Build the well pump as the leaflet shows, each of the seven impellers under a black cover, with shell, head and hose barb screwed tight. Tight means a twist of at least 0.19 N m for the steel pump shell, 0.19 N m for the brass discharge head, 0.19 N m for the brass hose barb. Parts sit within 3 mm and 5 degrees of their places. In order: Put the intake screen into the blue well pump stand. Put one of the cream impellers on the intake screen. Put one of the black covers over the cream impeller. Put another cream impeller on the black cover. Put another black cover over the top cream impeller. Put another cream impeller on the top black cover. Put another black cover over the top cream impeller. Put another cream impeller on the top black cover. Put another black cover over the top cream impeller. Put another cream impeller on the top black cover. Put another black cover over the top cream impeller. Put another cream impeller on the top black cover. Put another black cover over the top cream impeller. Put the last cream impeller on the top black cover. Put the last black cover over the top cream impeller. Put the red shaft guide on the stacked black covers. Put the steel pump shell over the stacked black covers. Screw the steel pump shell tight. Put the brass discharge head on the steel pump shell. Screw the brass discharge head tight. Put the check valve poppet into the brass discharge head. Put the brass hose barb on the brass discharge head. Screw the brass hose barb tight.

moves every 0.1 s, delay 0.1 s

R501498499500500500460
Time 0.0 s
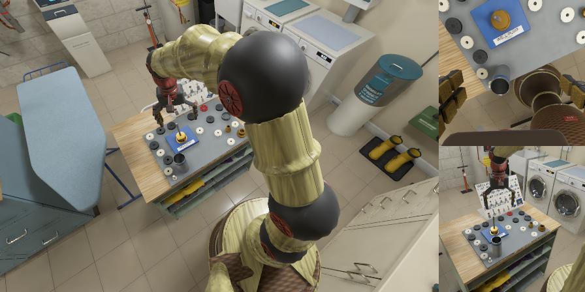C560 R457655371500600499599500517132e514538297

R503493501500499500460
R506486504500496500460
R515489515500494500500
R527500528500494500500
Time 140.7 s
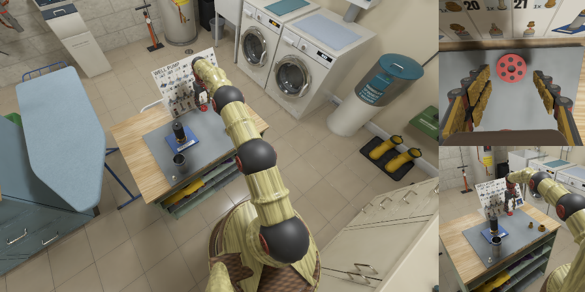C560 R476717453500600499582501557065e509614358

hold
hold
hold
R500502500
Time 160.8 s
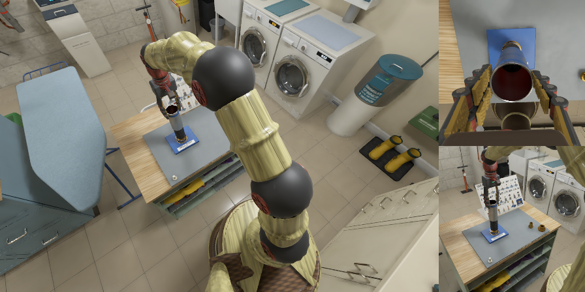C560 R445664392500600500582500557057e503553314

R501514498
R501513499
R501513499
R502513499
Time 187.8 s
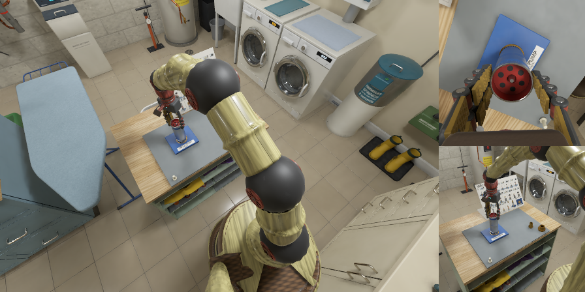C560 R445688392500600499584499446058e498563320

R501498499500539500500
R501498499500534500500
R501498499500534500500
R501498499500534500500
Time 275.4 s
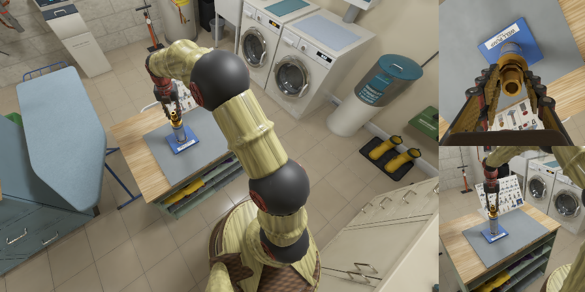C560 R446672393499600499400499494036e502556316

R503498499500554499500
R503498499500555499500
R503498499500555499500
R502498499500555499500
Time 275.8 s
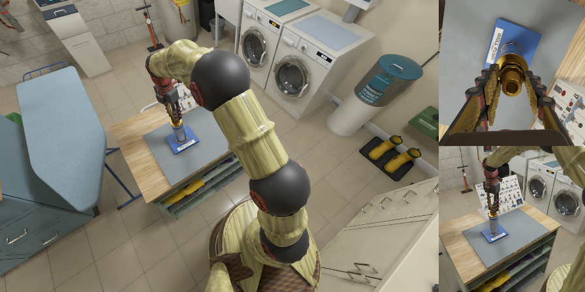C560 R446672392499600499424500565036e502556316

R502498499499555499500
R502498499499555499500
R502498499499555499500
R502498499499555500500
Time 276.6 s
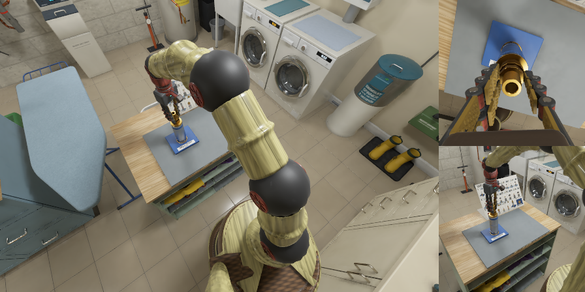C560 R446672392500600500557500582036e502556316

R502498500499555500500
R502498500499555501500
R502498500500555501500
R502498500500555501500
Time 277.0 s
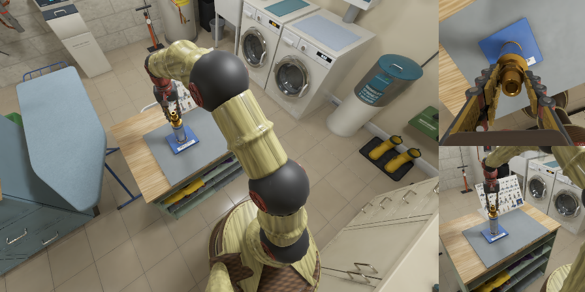C560 R446672393501600499600499507036e502556317

R502498500500555501500
R502498500500555500500
R502498500500555500500
R502498500501555500500
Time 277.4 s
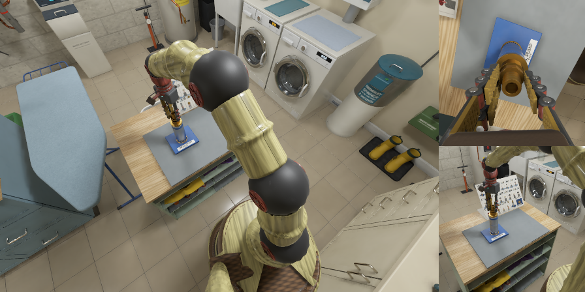C560 R446672393500600498575499434036e502556317

R502497500500554500500
R503497500500554500500
R503497500500555500500
R503497500500555499500
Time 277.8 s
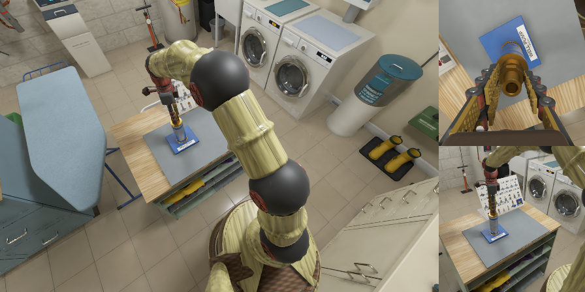C560 R446672392500600499507499400036e502556317

R503497500500555499500
R503497500500551499513
R503497500500533500500
R503497499500513500500
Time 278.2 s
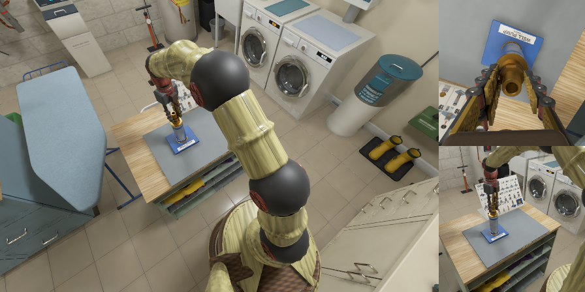C560 R446672392500600499438499421036e502556316

hold
R503497500500500499500
hold
hold
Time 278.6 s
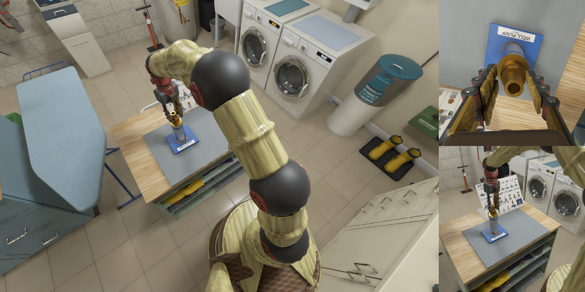C560 R446672393500600499434499425043e502556316

hold
hold
R501498498
hold
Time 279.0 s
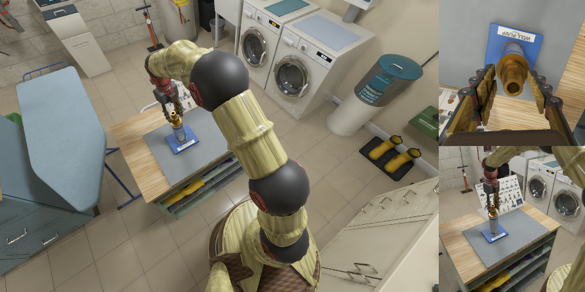C560 R446672393500600499434499425049e502556316

hold
hold
R501499499500492500500
R501499499500482500500
R501499499500466501500
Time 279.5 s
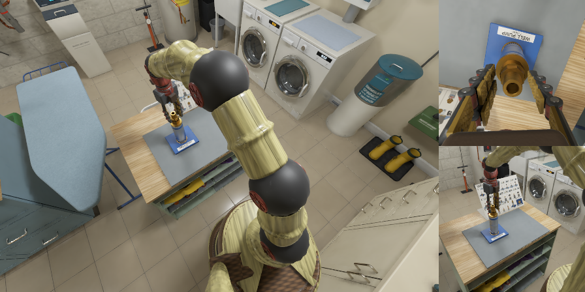C560 R446672392500600499437499422049e501556316

R502498499500452501500
R502498499500445500500
R502498499500443500500
R501499499500443500500
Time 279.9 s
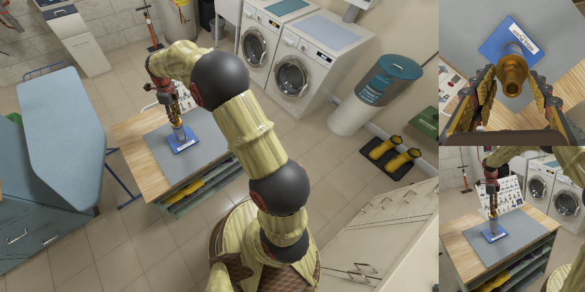C560 R446672392500600499494499400049e502556316

R501498499500443501500
R501498499500443501500
R502498499500443500500
R502498499501443500500
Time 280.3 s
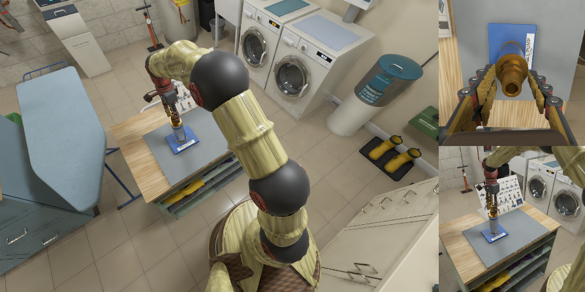C560 R446673392500600499569499428049e502556316

R501498499500443500500
R501498499500443500500
R501498500500443500500
R502498499500443501500
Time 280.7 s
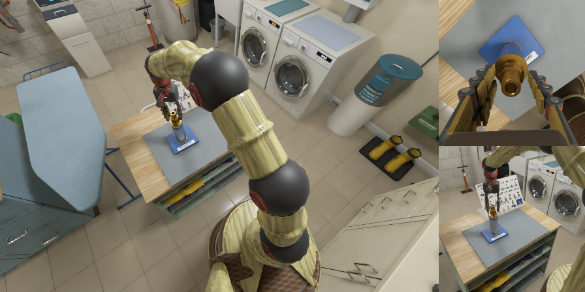C560 R446673392500600499600500492049e501556316

R502498499500443501500
R502498499500443500500
R501498499501443500500
R501499499501443500500
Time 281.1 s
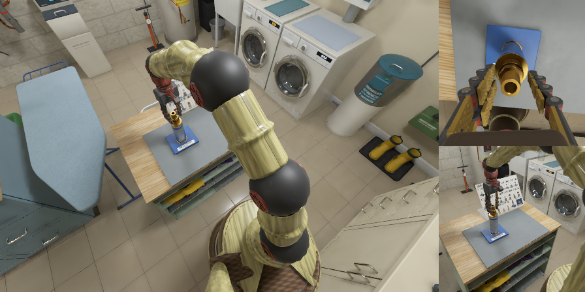C560 R446672392500600499566501575049e502556316

R501498499500443500500
R501498499500443500500
R501498499500443501500
R502498499500443501500
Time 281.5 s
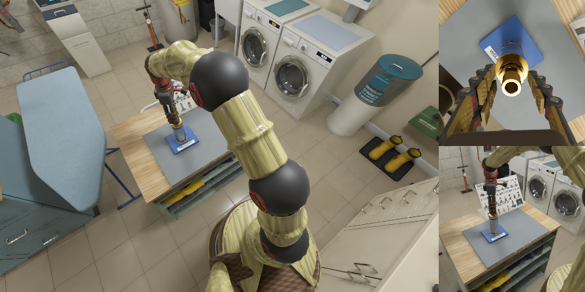C560 R446672393500600499490501599049e501556316

R502498499500443500500
R501498499501443500500
R501498499500443500500
R501498499500443500500
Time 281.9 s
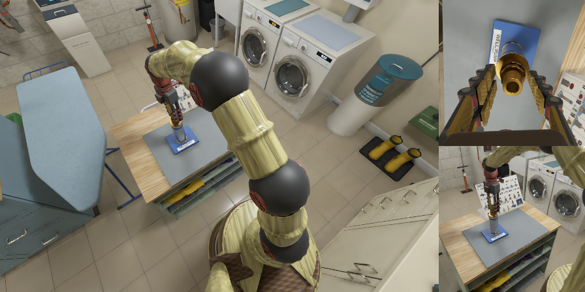C560 R446673392500600499420501560049e501556316

R501498499500447501500
R501498499500466501500
R502498499
R502498499500498500500
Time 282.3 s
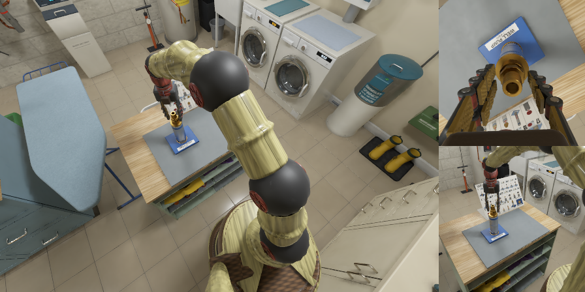C560 R446673392500600499400500495049e502556316

R502498499500500500477
R501498499
hold
hold
hold
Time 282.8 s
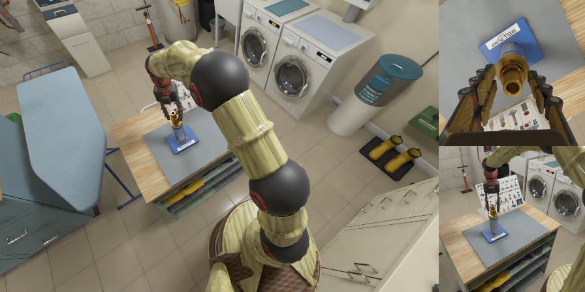C560 R446673392500600499400500493049e502556316

hold
hold
hold
hold
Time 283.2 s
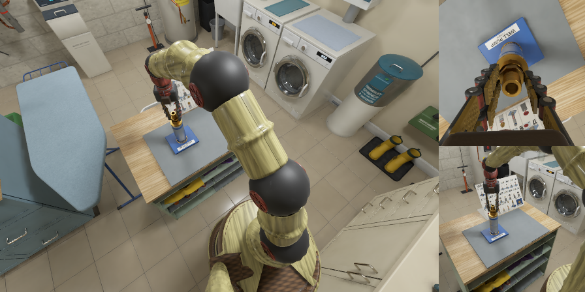C560 R446673392500600499400500493036e502556316

hold
hold
hold
R503498499500522500500
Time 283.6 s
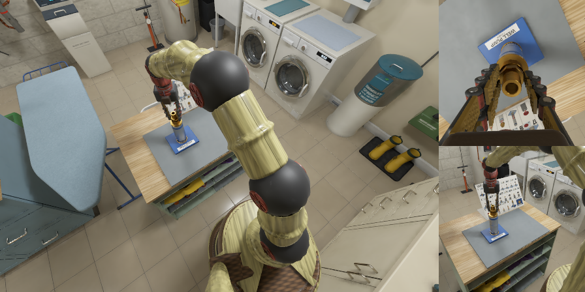C560 R446673392500600499400500493036e502556316

R503498499500544500500
R503498499500554499500
R503498499500554499500
R503498499500555500500
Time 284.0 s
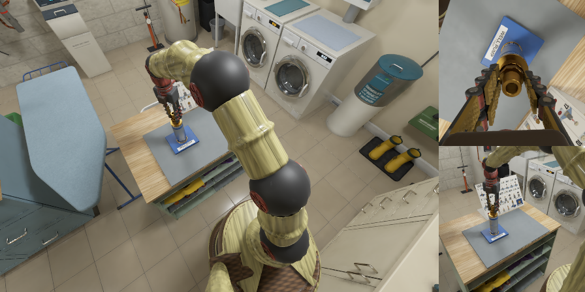C560 R446673392500600499413500549036e502556316

R503498499500555499500
R502498499499555499500
R502498499499555500500
R503498499499555500500
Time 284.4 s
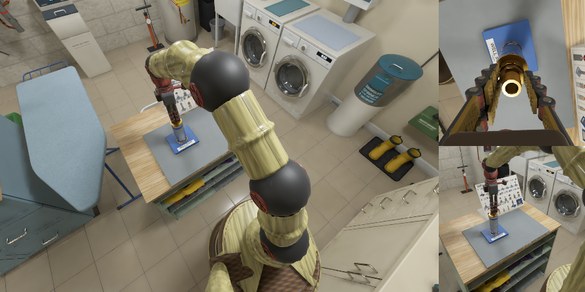C560 R446673392500600499464501593036e502556316

R502498499499555500500
R502498499499555499500
R502498499499555500500
R502498499499555500500
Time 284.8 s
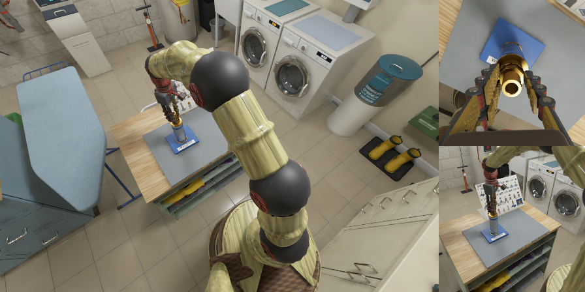C560 R446673392500600499549500587036e502556316

R502498499500555500500
R502498499500555500500
R502497499500555500500
R502497499500555500500
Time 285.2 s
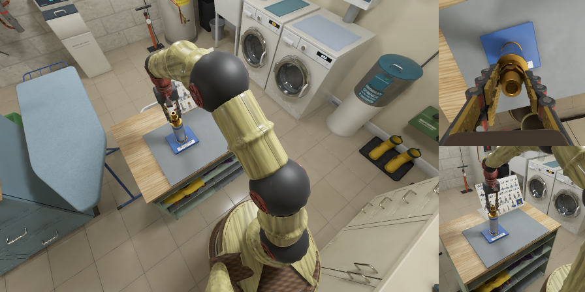C560 R446673392500600499596500526036e502556316

R502497499500555500500
R502497499500554500500
R502497500500554500500
R502497500500555500500
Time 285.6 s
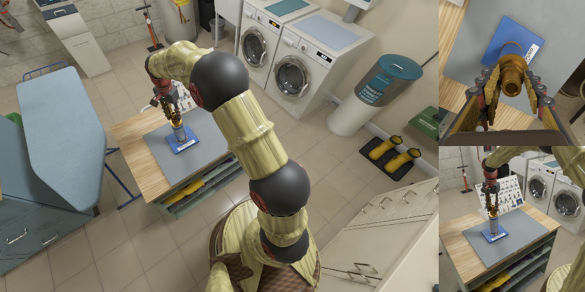C560 R446673392500600499587499451036e502556316

R502497500500555500500
R502497500500554500500
R502497500500554500500
R502497500500555500500
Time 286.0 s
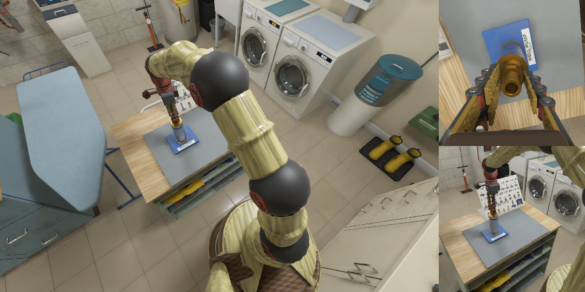C560 R446673392500600499527499404036e502556316

R502497500500555500500
R502497500500554500500
R502497500500551500513
R502497500500533500500
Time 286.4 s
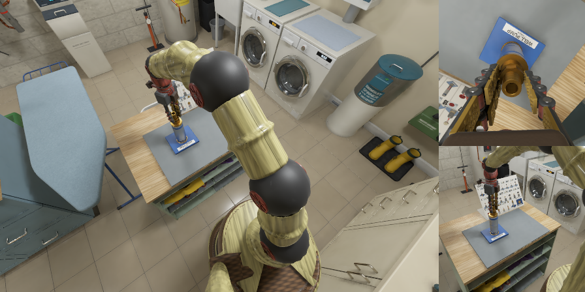C560 R446673392500600499451499413036e502556316

R502497500500513500500
hold
hold
hold
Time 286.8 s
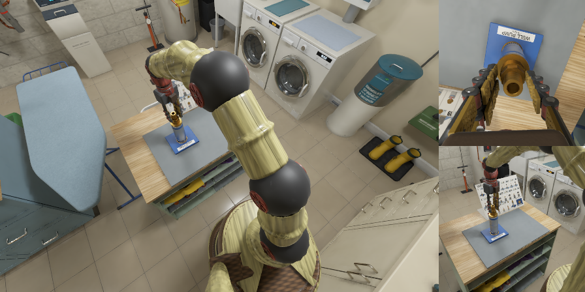C560 R446673393500600499435499424045e502556316

hold
R501498498
hold
hold
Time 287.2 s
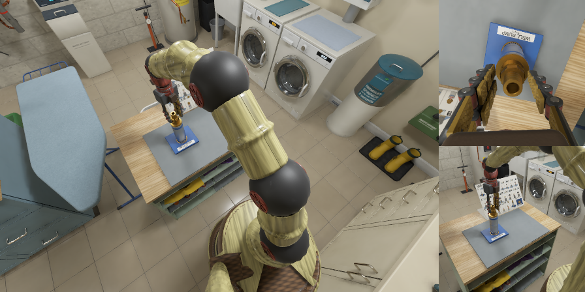C560 R446673392500600499435499424049e502556316

hold
R501499499500492500500
R501499499500482500500
R501499499500466500500
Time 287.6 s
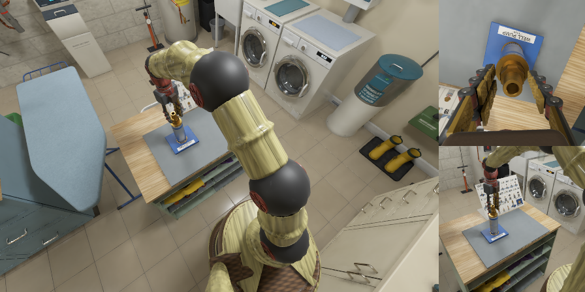C560 R446673392500600499438499422049e501556316

R502498499500452500500
R502498499500444501500
R501498499500442501500
R501498499500442500500
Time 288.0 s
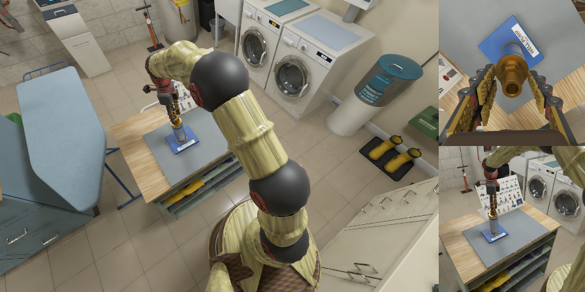C560 R446673392500600499506499400049e502556316

R501498499500443500500
R501498499500443500500
R502498499500443501500
R502498499500442501500
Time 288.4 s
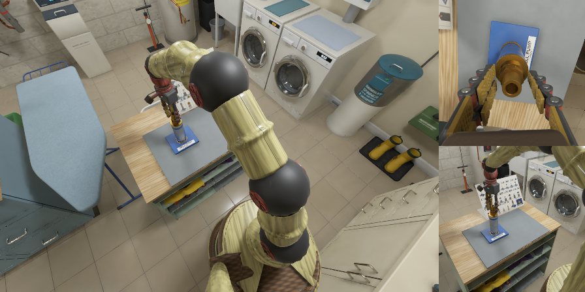C560 R446673392500600499578499437049e501557316

R502498500500442500500
R501498500501443500500
R501499499501443500500
R501498498500442500500
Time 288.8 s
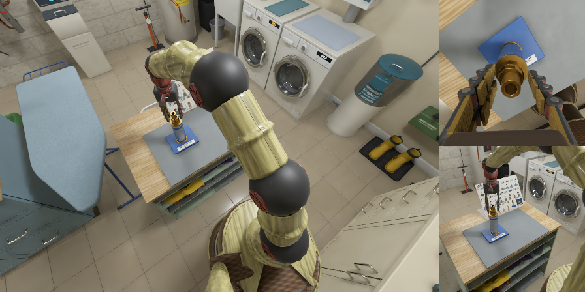C560 R446673393500600499599500515049e501557316

R502498499500442500500
R501498500500443501500
R502498499500443501500
R501498499500443500500
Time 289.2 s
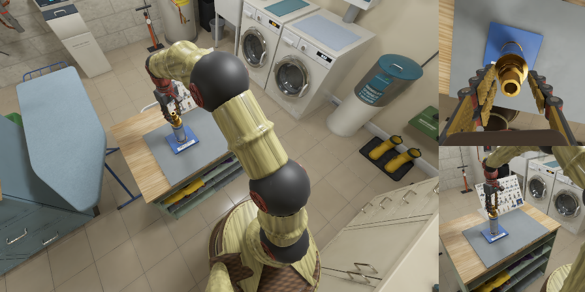C560 R446673393500600499556501583049e502557316

R501498499501442500500
R501498499501442500500
R502498499500443500500
R502498499500443500500
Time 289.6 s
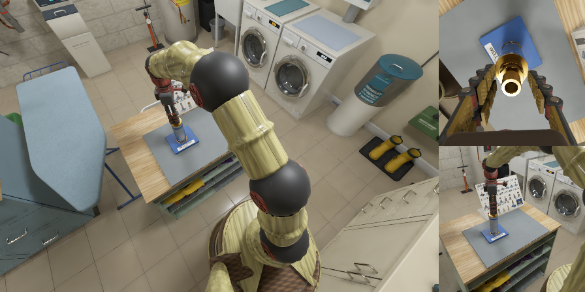C560 R446673393500600499476501597049e502556316

R501499499500446500500
R501498499500465501500
hold
hold
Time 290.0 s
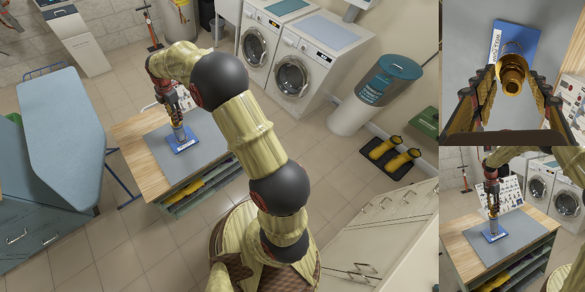C560 R446673393500600499424501565049e502557316

R501498499500500500477
R501498499e496500505
Re495502504
hold
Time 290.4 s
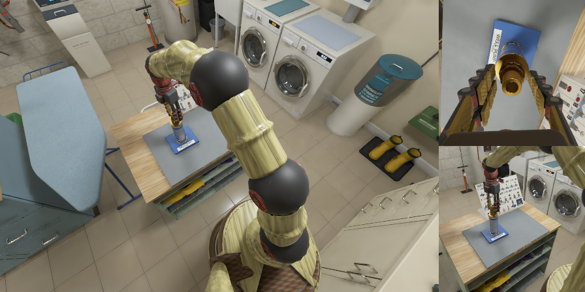C560 R446673393500600499424501565049e501556317

hold
hold
hold
hold
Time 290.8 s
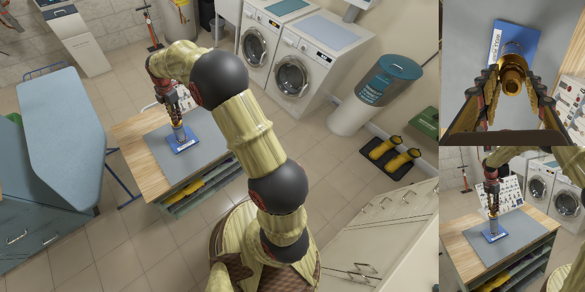C560 R446673392500600499424501565037e501556317

hold
hold
hold
hold
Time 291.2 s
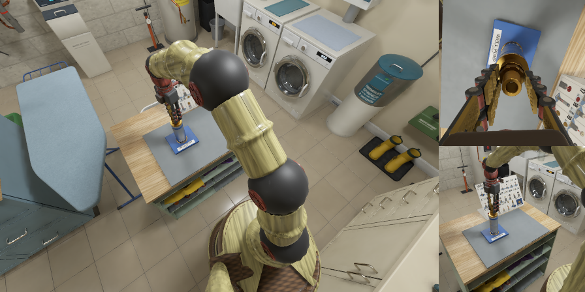C560 R446673392500600499424501565036e501556317

R502499499500508500500
R502499499500518500500
R502499499500534500500
R502499499500547500500
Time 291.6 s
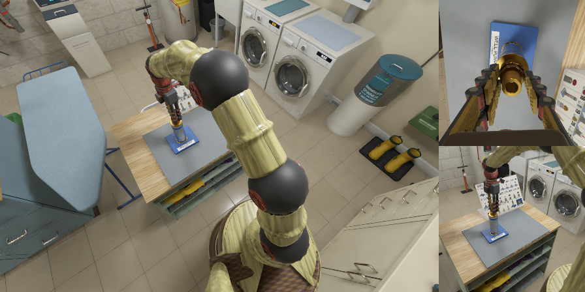C560 R446673393500600499436501577036e502556317

R502499499500554499500
R501499499500555499500
R501499499500555500500
R501499499500555500500
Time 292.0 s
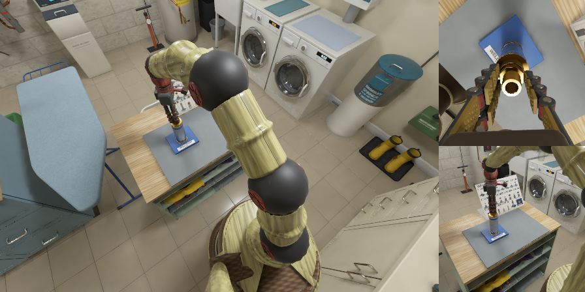C560 R446673393500600499508501600036e501556317

R502499500500555500500
R502499500500555500500
R502499500500555500500
R502499500500555500500
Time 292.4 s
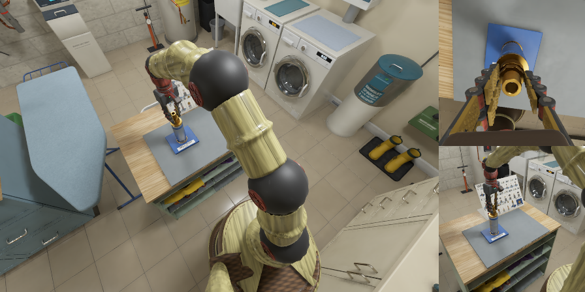C560 R446673393500600499577501564036e501556317

R502499500500555500500
R502499500500555500500
R502499500500555500500
R502499500500554500500
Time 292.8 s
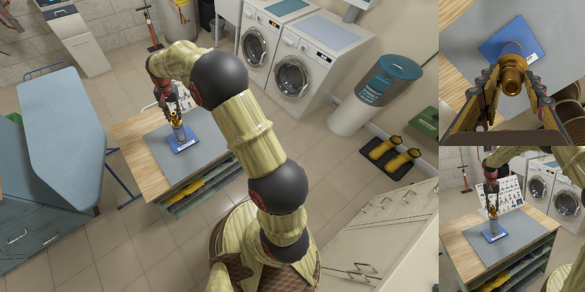C560 R446673393500600498600500491036e502556317

R502498500500547499500
R502498500500539499500
R503498500501534499500
R503498500501533500500
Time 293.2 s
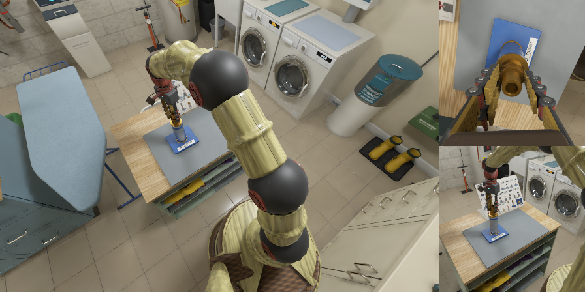C560 R446673392500600498574499433036e502556317

R503498500500534500500
R502498500500534500500
R502498500500534499500
R502498500500532499500
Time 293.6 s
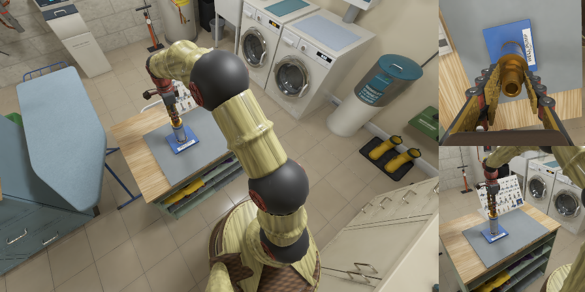C560 R446673393500600499535499406036e502556317

R502498500500522500500
hold
hold
hold
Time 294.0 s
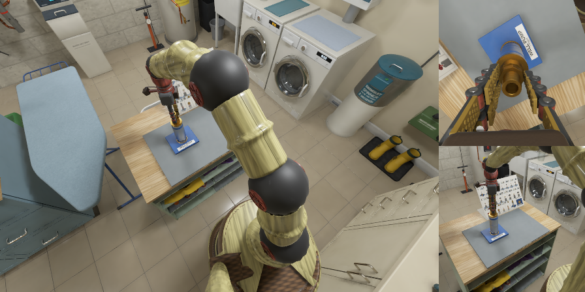C560 R446673393499600498511499401035e502556317

R502498500501501499513
hold
hold
R503498500500501500500
hold
